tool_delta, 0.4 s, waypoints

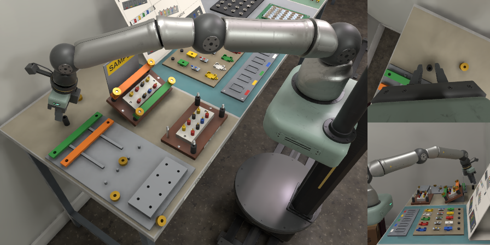R -365 697 619, -34 94 3, 6 -1 100, 32. Base. Camera 755, 1 77 64, 100 -2 0

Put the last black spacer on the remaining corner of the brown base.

R490500525 B500500500
